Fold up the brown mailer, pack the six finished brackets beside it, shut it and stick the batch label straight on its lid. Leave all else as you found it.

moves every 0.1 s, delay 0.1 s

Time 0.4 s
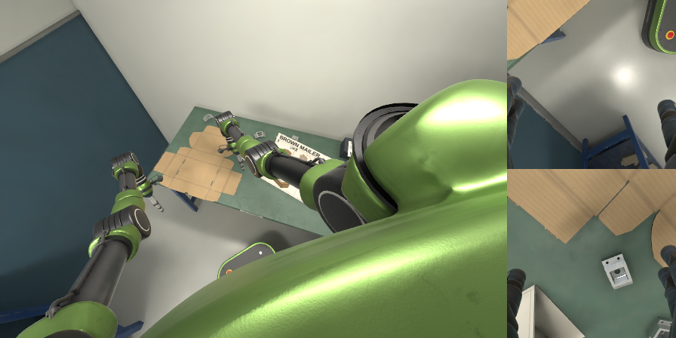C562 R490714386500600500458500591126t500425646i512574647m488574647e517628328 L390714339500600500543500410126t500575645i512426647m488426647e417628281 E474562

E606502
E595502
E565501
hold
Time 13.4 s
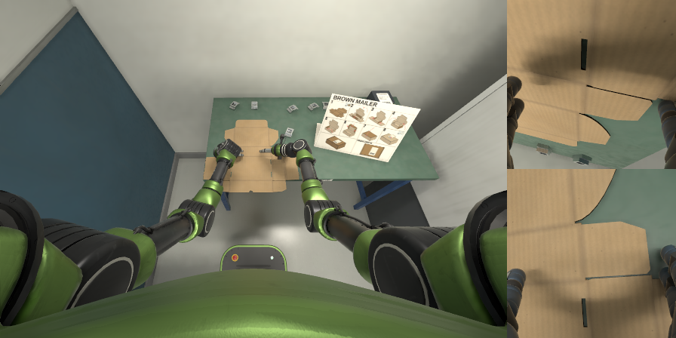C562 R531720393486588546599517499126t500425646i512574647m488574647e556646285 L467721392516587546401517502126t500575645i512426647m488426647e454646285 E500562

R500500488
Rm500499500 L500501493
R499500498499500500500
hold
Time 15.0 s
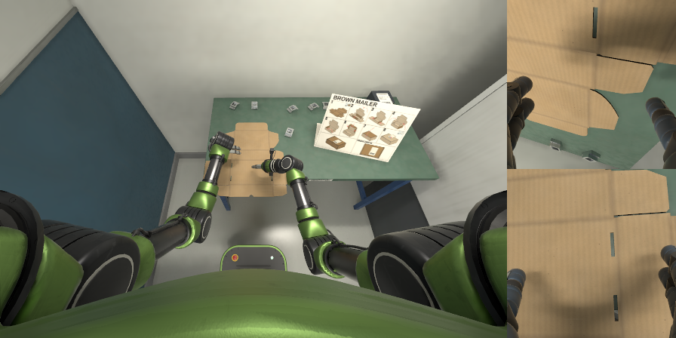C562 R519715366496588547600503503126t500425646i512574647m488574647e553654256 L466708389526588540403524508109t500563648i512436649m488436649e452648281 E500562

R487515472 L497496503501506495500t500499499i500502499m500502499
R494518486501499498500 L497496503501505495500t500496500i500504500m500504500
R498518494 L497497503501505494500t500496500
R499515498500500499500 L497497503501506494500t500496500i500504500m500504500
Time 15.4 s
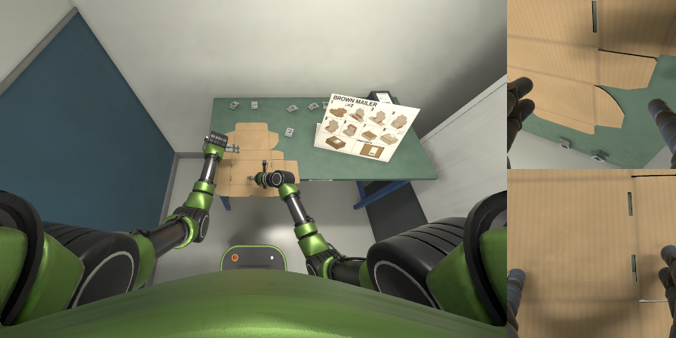C562 R514719355501587550600496505126t500425646i512574647m488574647e555655247 L465707391534586538406530515110t500564646i512437647m488437647e450648281 E500562

R499510499500500499500 L496497503501506494500t500496500i500504500m500504500
R499505499 L497497503501506494500t500496500i500504500m500504500
L497497504501505494500t500496500i500504500m500504500
L497498504501505495500t500496500i500504500m500504500
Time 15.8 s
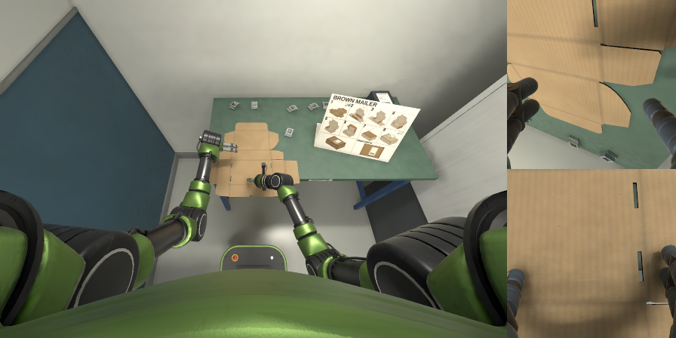C562 R513723355501586550600496505126t500425645i512574647m488574647e555655247 L464706392543582536410537523100t500559646i512442647m488442647e448648282 E500562

L496498504501505495500t500496500i500504500m500504500
L496498504501506494500t500496500i500504500m500504500
L496498504501506494500t500496500i500508500m500508500
L496498505501506494500t500496500i500504500m500504500
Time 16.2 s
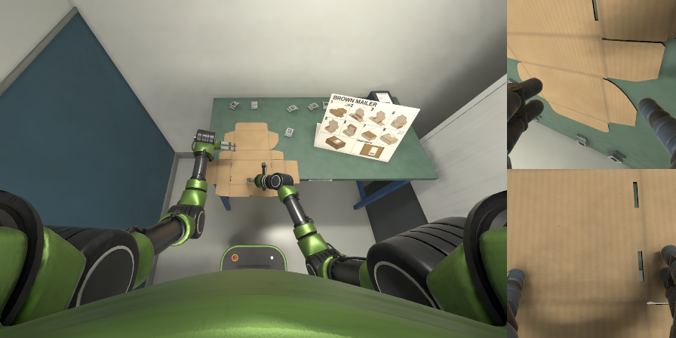C562 R513723355501586550600496505126t500425645i512574647m488574646e555655247 L464706393550580534414542528092t500555646i512446647m488446647e446648283 E500562

L497498505501505495500t500492500i500504500m500504500
L497498505501505495500t500496500i500504500m500504500
L497498505501505494500t500496500
L497499505501506494500t500496500i500505500m500505500
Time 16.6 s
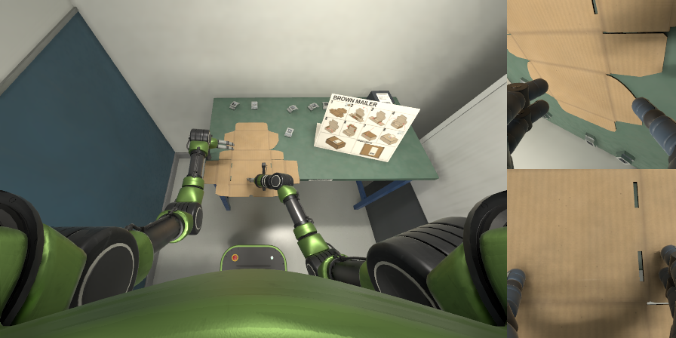C562 R513723355501586550600496505126t500425645i512574647m488574646e555655247 L463705395557576532419547534080t500548646i512451647m488451647e445647286 E500562

L497499505501506494500i500505500m500505500
L497499506501506495500t500496500i500505500m500505500
L497499506501506495500t500496500i500508500m500508500
L497499506501505495500t500495500i500505500m500505500
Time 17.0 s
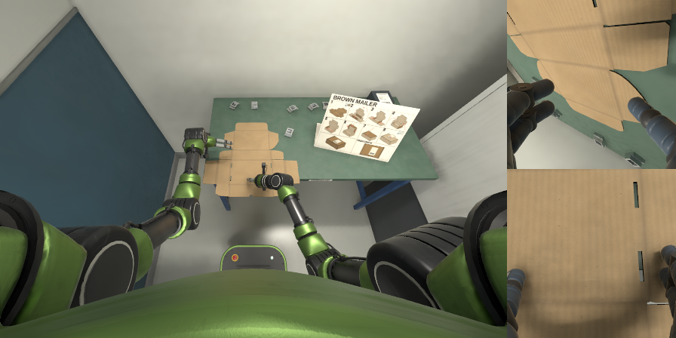C562 R513723355501586550600496505126t500425645i512574647m488574646e555655247 L462705397564571528425553540071t500544646i512457647m488457647e443645289 E500562

L497499506501505494500t500492500i500505500m500505500
L497499506501505494500t500495500i500505500m500505500
L497500506501506494500t500495500i500505500m500505500
L498500507501506495500t500495500i500505500m500505500
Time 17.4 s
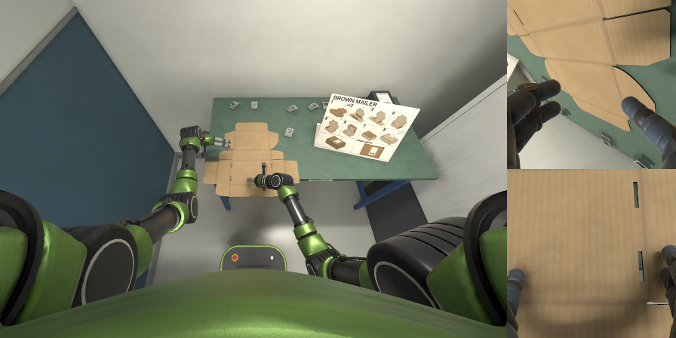C562 R513723355501586550600496505126t500425645i512574647m488574646e555655247 L461705399571566524431557545057t500537646i512463647m488463647e441643293 E500562

L498500506500506495500t500495500i500505500m500505500
L498500507501505494500t500494500i500505500m500505500
Rm500500501 L498502506501505494500t500494500i500505500m500505500
L501511504t500495499i500504499m500504499
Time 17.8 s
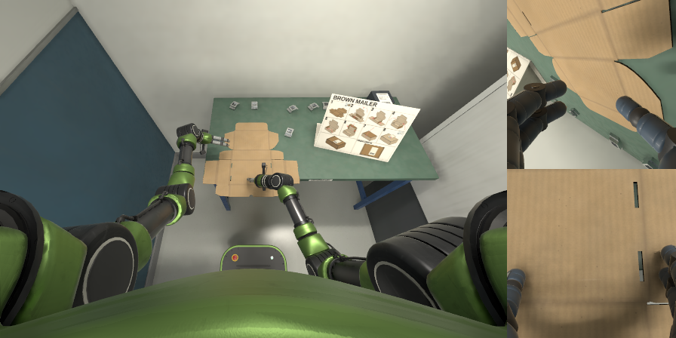C562 R513723355501586550600496505126t500425645i512574647m488574646e555655247 L461705402576562519438561550046t500532646i512469647m488469647e439640299 E500562

L504521503t500486496i500511497m500511497
L507531501t500495499i500504499m500504499
Rm500499500 L509532500t500502501i500500501m500500501
L511528498
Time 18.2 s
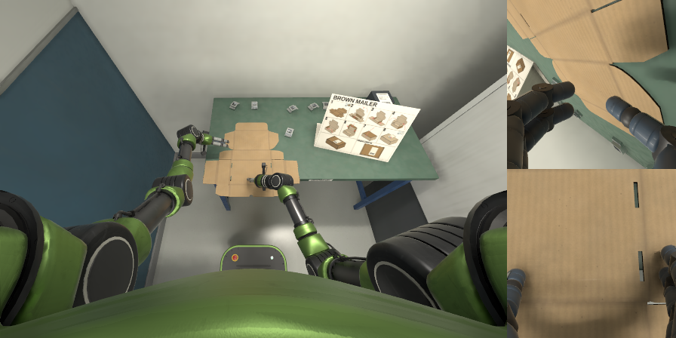C562 R513723355501586550600496505126t500425646i512574647m488575647e555655247 L462711403579558517442563552027t500521644i512477645m488477645e438635305 E500562

L514520497
Rm500499500 L518512496i500499500m500499500
Rt500499500 L521505495
L523502494
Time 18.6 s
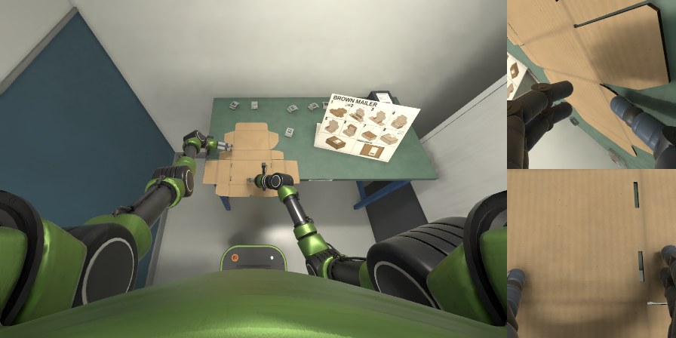C562 R513723355501586550600496505126t500425646i512574647m488574647e555655247 L466719403579558517442563552036t500527646i512474647m488474647e439631310 E500562

Rm500499500 L522501494
L517501496
hold
Lt500503500
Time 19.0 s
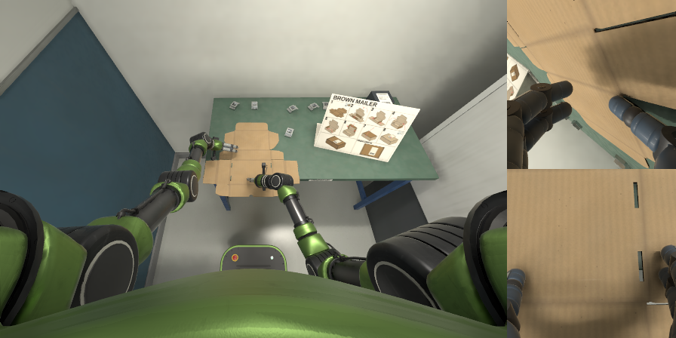C562 R513723355501586550600496505126t500425646i512574647m488574647e555655247 L473720402579559518442562552035t500526645i512474647m488474647e442634307 E500562

hold
Lt500504501
L501500498
Rt500500499
Lt500504501
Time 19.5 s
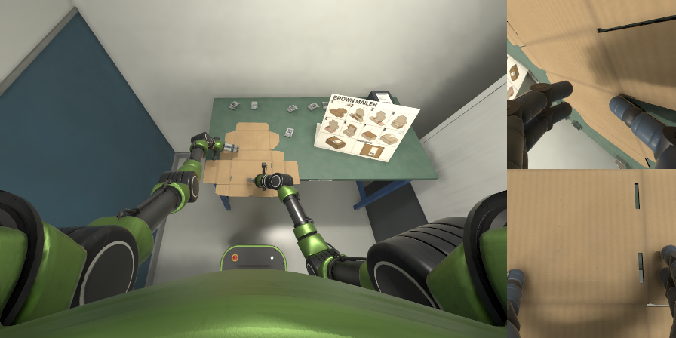C562 R513723355501586550600496505126t500424646i512574647m488574646e555655247 L474720402579559518442562552035t500526645i512474647m488474647e443634307 E500562

Rt500501500 Lt500504501
R501500498t500501500 L497498500
R500494495500501499500 L490493502500502500500t500505501
R500491491 L480491504
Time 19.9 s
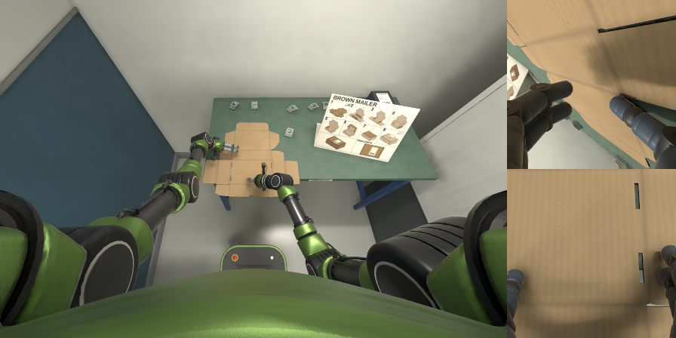C562 R513723355501586550600496505126t500424645i512574647m488574646e555655247 L474719402579559518442562552036t500527645i512474647m488474647e443634307 E500562

R500492486500501500500t500501501 L470492506
R500498486 L472495504t500501500
R500504490 L481497501t500498500
R500507494500500499500 Lt500497499
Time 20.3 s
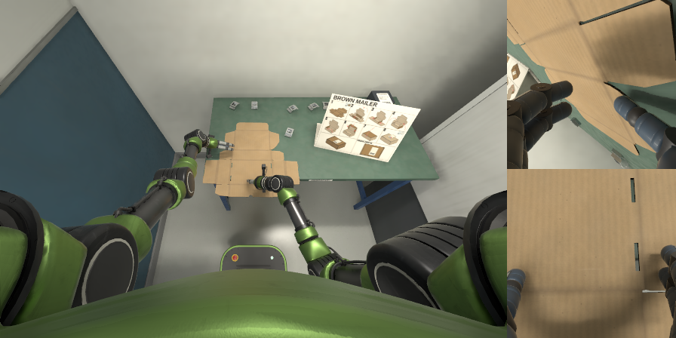C562 R513721351502587550600495504126t500425645i512574647m488574647e556655243 L466717403579559516443562553040t500531646i512474647m488474647e439631309 E500562

R500508498t500499500
R500506499 L504501498t500498500
R500504499500500499500 L510505498t500499500
L515507496
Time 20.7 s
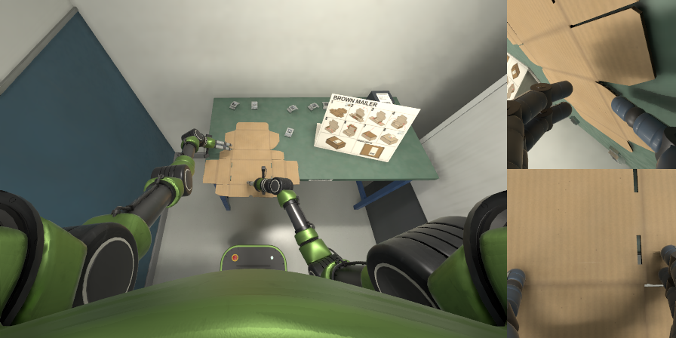C562 R513723350502587550600495504126t500425646i512574647m488574647e556655243 L464717404579559516443562553037t500528645i512474647m488474647e438631310 E500562

R500502499 L519506495
Rt500501500 L522503494
L523501494
L519500495
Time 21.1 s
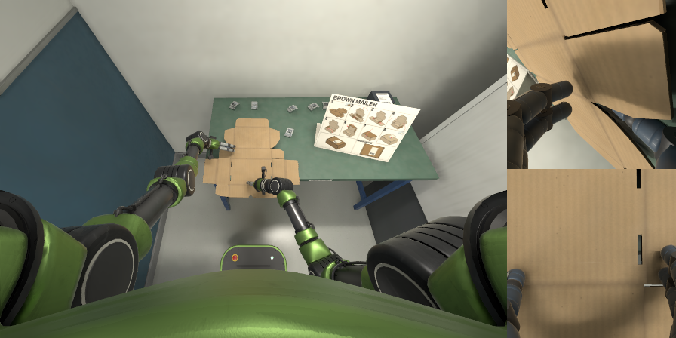C562 R513723350503587550600495504126t500425646i512574647m488574647e556655243 L470720402579559516443562553037t500527645i512474647m488474647e441631310 E500562

hold
hold
hold
L501499498t500501501
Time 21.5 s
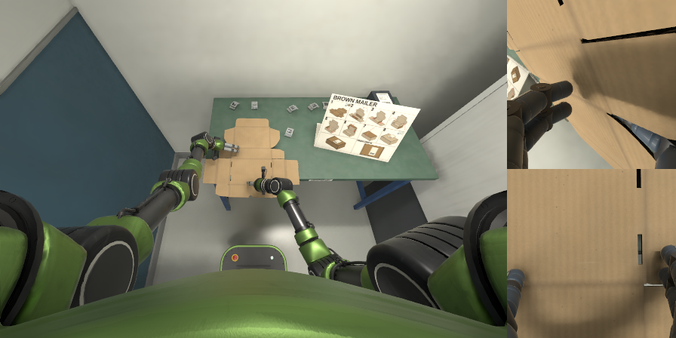C562 R513723350503587550600495504126t500425645i512574647m488574647e556655243 L474720402579559517442562553036t500527645i512474647m488474647e443633308 E500562

Lt500502501
hold
hold
R501494501500500500500
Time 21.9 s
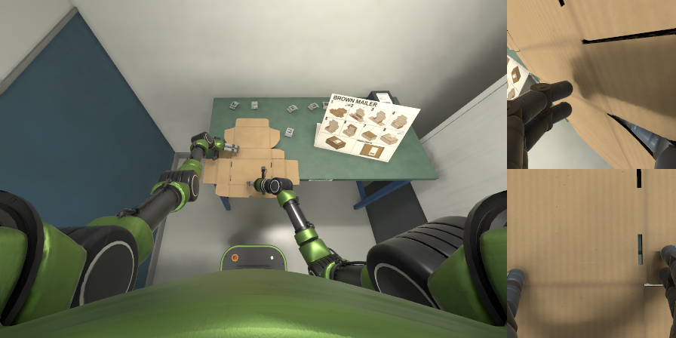C562 R513723350503587550600495504126t500425645i512574647m488574647e556655243 L475720401579559516442562553036t500527646i512474647m488474647e443633307 E500562

R501488504
R501486514 Lt500502500
R501490524500500500500
R501495528
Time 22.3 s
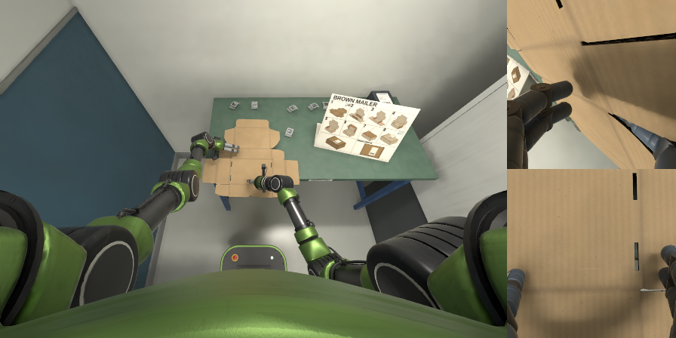C562 R513720353502587550600495504126t500425645i512574647m488574647e556655244 L475720401579559516442562553036t500527646i512474647m488474647e443633307 E500562

R501499527 Lt500502500
R500504517
R500509508500500499500 Lt500503501
R500512501
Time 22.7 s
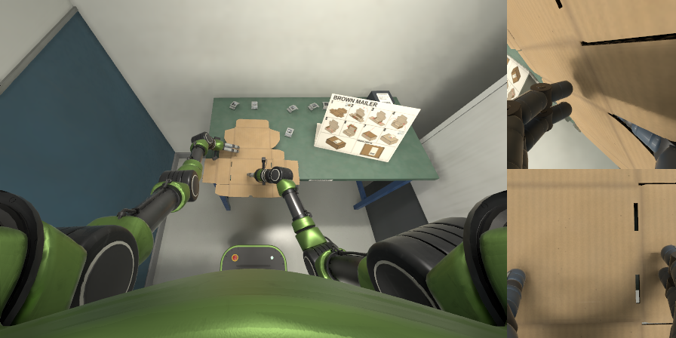C562 R514721361503587550600495504126t500425645i512574647m488574647e553654252 L475720401579559516443562553036t500527645i512474647m488474647e443634307 E500562

R500513499500500498500 L500497498t500501501i500501500m500501500
R500510499 L500489495500501500500
L500480491500503500500t500499500
L499473486500503500500
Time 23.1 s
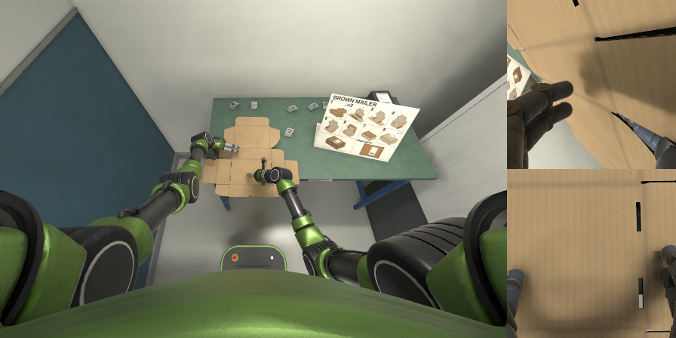C562 R513723362502586550600496504126t500425645i512574647m488574646e553654254 L474718401579559516443562553039t500530646i512474647m488474647e443634307 E500562

L499471480500503500500t500496499i500499500m500499500
Rm500500501 L499474474501503500500t500495499
Rm500499501 L500477470503503499500t500496499i500498500m500498500
L500482466504505498500i500498500m500498500
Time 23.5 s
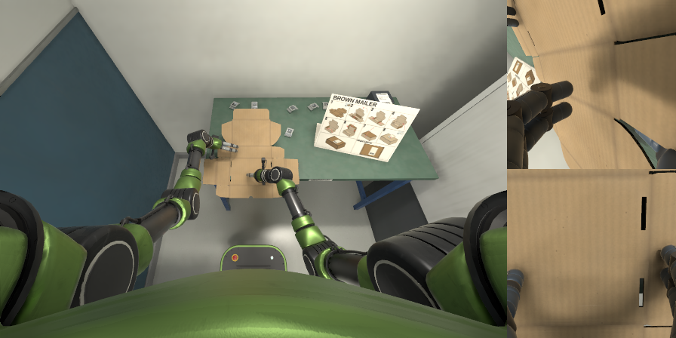C562 R513722362501587550600496505126t500424645i512574647m488576646e553654254 L474709395579559514445561557041t500531646i512474647m488474647e443642296 E500562

Rm500497501 L501487464506506496500t500497498i500496500m500496500
R502512501t500503502 L501493465509507493500
Rt500504502m500496502 L501498468512506490500t500498498i500495500m500495500
Rm500495502 L500502472514505490500i500496500m500496500
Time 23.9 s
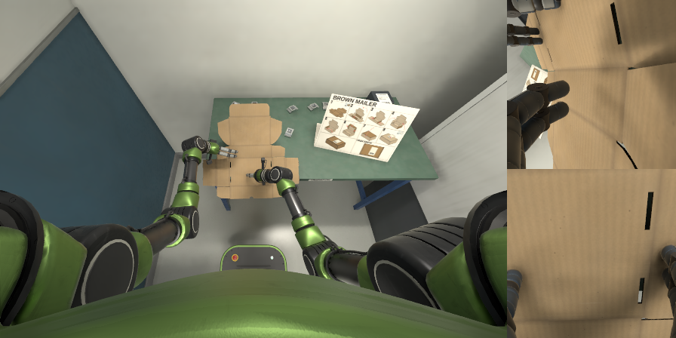C562 R513721362501587550600495506126t500422644i512574646m488577646e553655254 L474704384584553513453557567050t500536645i512470647m488470647e442649280 E500562

Rt500506503 L500504476514503491500t500496499i500496500m500496500
Rm500494502 L501504484511501494500
Rt500507503m500494502 L501502492505500497500t500497500i500501500m500501500
Ri500498501m500494502 L503500506495498501500t500490499i500507499m500507499
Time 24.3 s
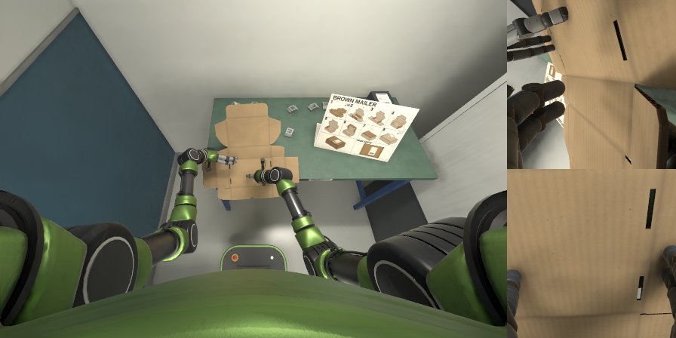C562 R513721361502586550600494507126t500422644i512575646m488576646e554655254 L474704378588544517460551576057t500541645i512466647m488466647e442652273 E500562

Rt500508503m500494502 L503499519487496504500t500481497i500514497m500514497
Rt500509504m500493503 L503501532482493505500t500470493i500519495m500519495
Ri500497501 L502505541481491505500t500470492i500517495m500517495
Rt500509504m500492503 L498512547482488502500t500501502i500491503m500491503
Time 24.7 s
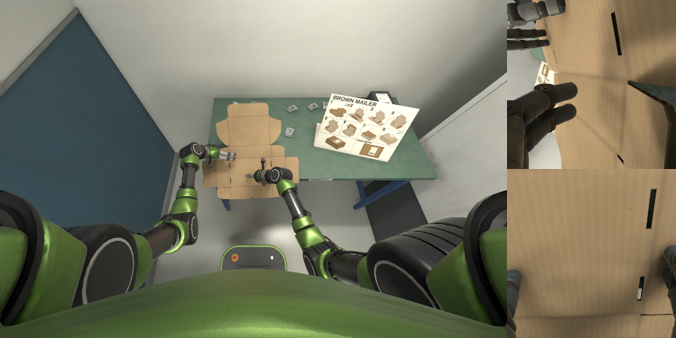C562 R513721362501586550600495506126t500422644i512576646m488576645e553655254 L474705384586549514455560566028t500526643i512481643m488481643e442650279 E500562

Rt500510504i500497501 L493517546484486499500t500510504
Ri500498501m500491503 L479518533486484496500t500515505i500485504m500485504
R502510503500503498500t500511505i500500501m500491504 L466514517487483495500t500508502
R502509502t500512505i500501500 L460509503488482495500
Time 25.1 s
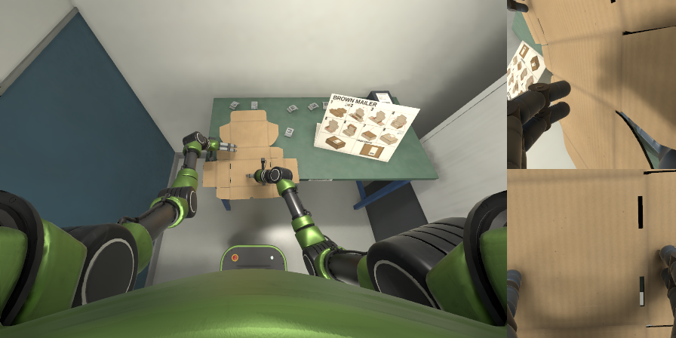C562 R513723361501587550600496506126t500422644i512573647m488576646e553654254 L468711397584550519447573543049t500537647i512470647m488470647e439640298 E500562

Rt500513505m500491504 L464503494489483496500t500499500
Rm500491503 L478496484492488498500t500497499
Rt500512504 L491488479t500495499
Rt500512504 L502483476
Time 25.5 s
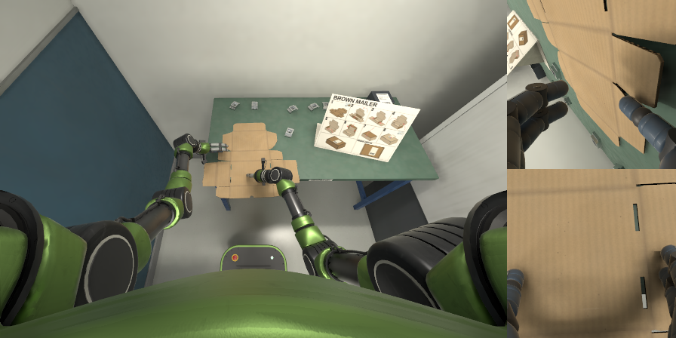C562 R513723362501587550600496505126t500424645i512574647m488574647e554654254 L460711395583550527444578527049t500536646i512470647m488470647e437642296 E500562

Rt500512504 L509482475t500497499
L516483477500500500500
Rt500512505 L521486480
Rt500513505 L526490486
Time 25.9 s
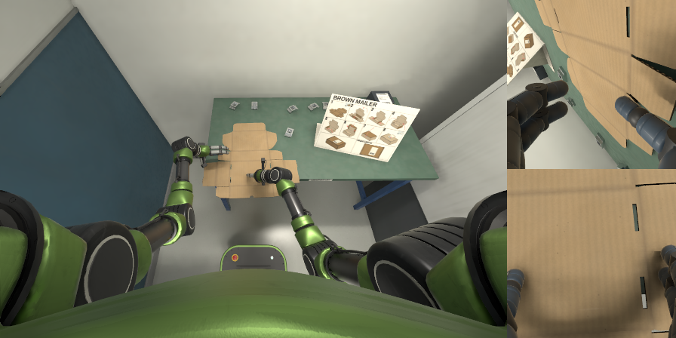C562 R513723362501587550600496505126t500424645i512574647m488574647e553654254 L462705387582550528443578526045t500532645i512469647m488469647e439648284 E500562

L530494491
L532499497
L529501502500499500500t500502500i500498500m500498500
L510499501498495499500
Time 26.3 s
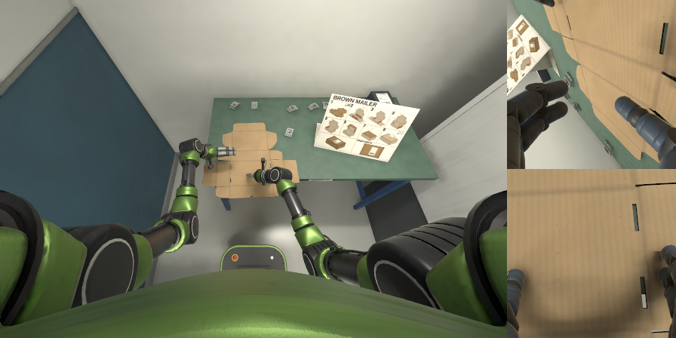C562 R513723362501586550600496505126t500424645i512574647m488573647e553654254 L472704384582550528443578526045t500532645i512469647m488469647e442650279 E500562

Rm500493502 L487495499497490498500t500504500i500496500m500496500
L464496502495485497500t500504500i500496500m500496500
Rt500514504 L454501507495482497500
L463503509496486498500
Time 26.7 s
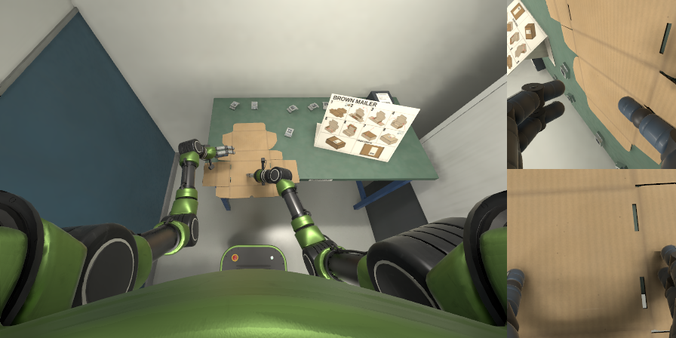C562 R513723362501586550600496505126t500424645i512574647m488573647e553654254 L467703385579550535442580516053t500536645i512466647m488466647e442650277 E500562

L480502506
hold
hold
hold
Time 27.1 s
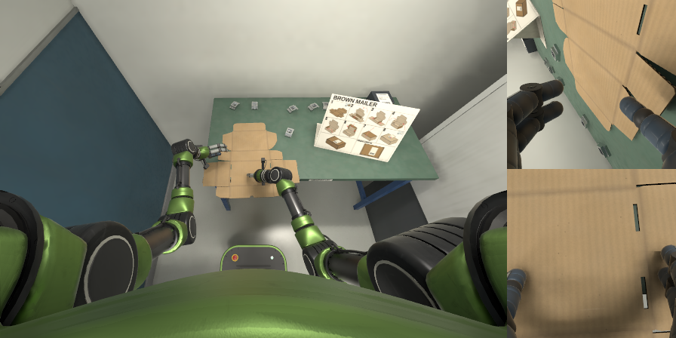C562 R513723362501586550600496504126t500426645i512574647m488573647e553654254 L460703387576550541442581508055t500537645i512465647m488465647e441650278 E500562

hold
Rt500512505m500494503
L501500500
Rt500511505 L502500500
Rt500511504m500495502
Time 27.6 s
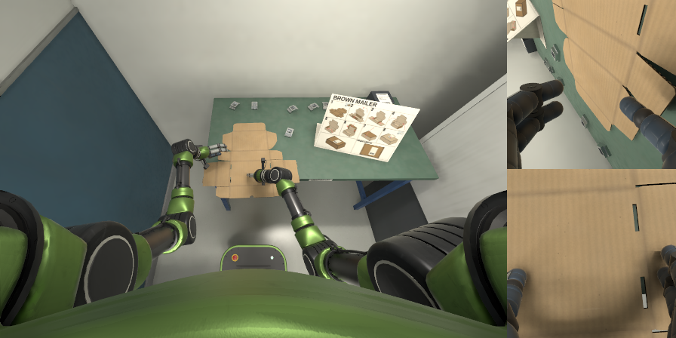C562 R513723362501586550600496504126t500426646i512574647m488573647e553654254 L460703387576550541442581508055t500537645i512465647m488465647e441650278 E500562

L502500500
Rm500496501
hold
Rt500510504
R503507499t500510503m500496501 L500500501500501500500t500499500i500501500m500501500
R503502499 L500500505503506503500
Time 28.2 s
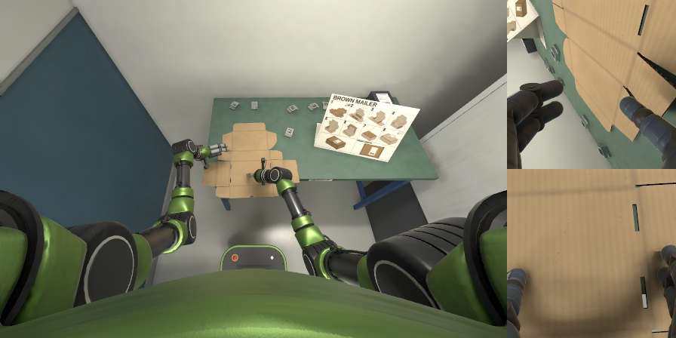C562 R513723362501586550600496504126t500426646i512574647m488573647e553654254 L460704387576550541442581508055t500537645i512465647m488465647e441650278 E500562

R503497499t500510503m500497501 L499500509506512506500t500500501
R502493498t500509503 L498500512508516508500t500496500i500503500m500503500
R501490495500500498500m500502499 L497499514509518509500t500498500i500502500m500502500
R497492486500498499500t500501500m500503499 L497499513510518509500t500494499i500504499m500504499
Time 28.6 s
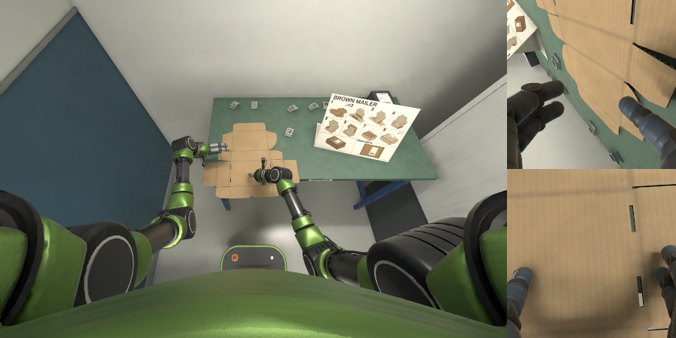C562 R514721361503587550600495504122t500433648i512574647m488570648e553654253 L460704389578552534439577521051t500535646i512466647m488466647e440648281 E500562

R495495476500497500500t500493498m500504499 L497499513510518509500t500499500i500501500m500501500
R493500470500496501500t500491497 L497500513510517509500
R494502472 L498504515508516508500t500500501
R496506481501498501500 L503514519506511505500i500501500m500501500
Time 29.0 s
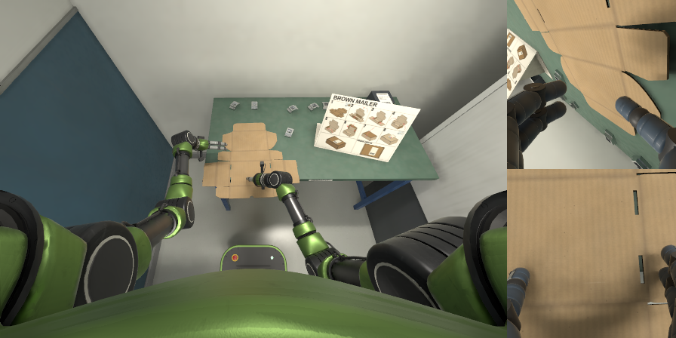C562 R512720354501587550600495507126t500428647i512574647m488574647e555655248 L459704394579557524439567543048t500533645i512468647m488468647e439645288 E500562

R498509490500499500500t500498499 L508524522t500499500
R499509497 L508521517
R500508499500500499500 L505514509500500501500
R500505499 L504516502
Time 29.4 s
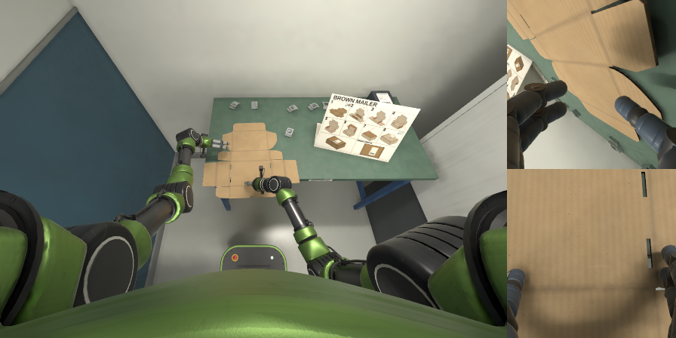C562 R510723351500587550600495509126t500425645i512574647m488574647e556655244 L461711401579558520441563550046t500532646i512469647m488469647e438639299 E500562

L507524499
L514523497
L521515495
Rt500501501 L526507493500500500500
